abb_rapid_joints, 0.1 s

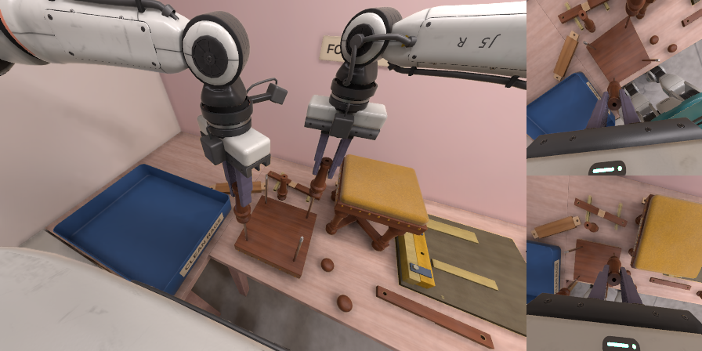R joints 114 9 -106 76 -64 85 -116, 487 -10 1012, 0 0 -100, -2 -100 0, 25. L joints 122 43 -104 122 114 -85 47, 350 151 1012, 0 0 -100, -47 -88 0, 25. Torso joints 342. Base. Camera 146 27 1313, 66 23 -72, 33 -94 0
T_ROB_R: MoveAbsJ [114.2,8.8,-105.9,76.3,-63.8,84.7,-116.1], vmax, fine, tool0;
T_ROB_R: g_MoveTo 25.2;
T_ROB_L: MoveAbsJ [121.6,42.6,-104.1,122.1,113.7,-84.8,47.4], vmax, fine, tool0;
T_ROB_L: g_MoveTo 25.1;
Set_torso [342.3];
Set_base [0.0,0.0,0.0];

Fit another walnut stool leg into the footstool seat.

T_ROB_R: MoveAbsJ [114.0,8.6,-106.0,76.2,-63.9,84.7,-116.1], vmax, fine, tool0;
T_ROB_R: g_MoveTo 0.0;
T_ROB_L: MoveAbsJ [121.4,42.6,-104.2,122.3,113.4,-84.6,47.5], vmax, fine, tool0;
T_ROB_L: g_MoveTo 0.0;
Set_base [-0.1,0.0,0.0];
